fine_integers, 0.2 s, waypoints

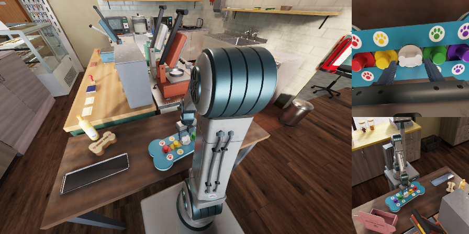R 364 -98 84, 0 0 -100, 11 -99 0, 60. Base. Camera -1 118 639, 66 -28 -69, -39 -92 0
36404,-9780,8371,31351,1682,43,5961,0,0,0

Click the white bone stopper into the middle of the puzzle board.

36412,-9775,12314,31356,1676,19,6961,-4,-1,-1
